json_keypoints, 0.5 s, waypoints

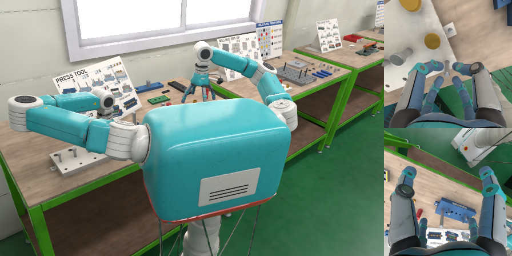R 404 -111 227, 0 0 -100, 0 100 0, 126, tips 0 -73 123, 72 0 123, 0 72 123, -72 0 123. L 384 293 66, 0 -1 -100, 66 -75 0, 26, tips 0 19 123, 19 0 123, 0 -20 123, -20 0 123. Base. Camera -668 366 801, 78 -33 -53, -35 -93 7
{"right": {"points": [404.3, -110.6, 346.8, 404.0, -183.7, 226.8, 404.0, -37.6, 226.8], "thumb": [0.0, -72.6, 123.2], "index": [72.4, 0.0, 123.3], "middle": [0.0, 72.4, 123.3], "ring": [-72.4, 0.0, 123.3]}, "left": {"points": [384.1, 293.8, 185.5, 399.0, 275.6, 65.6, 368.5, 310.5, 65.5], "thumb": [0.0, 19.5, 123.0], "index": [19.3, 0.0, 123.2], "middle": [0.0, -20.2, 123.4], "ring": [-19.7, 0.0, 122.9]}, "base": [0.0, 0.0, 0.000]}

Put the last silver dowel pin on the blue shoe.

{"right": {"points": [404.7, -110.8, 347.2, 404.5, -183.9, 227.2, 404.5, -37.8, 227.2]}, "left": {"points": [384.3, 295.8, 184.7, 399.4, 277.6, 64.8, 368.7, 312.7, 64.7], "thumb": [0.0, 19.8, 123.0], "index": [20.0, 0.0, 123.2], "middle": [0.0, -20.9, 123.4], "ring": [-19.8, 0.0, 122.8]}, "base": [0.3, 0.0, 0.000]}
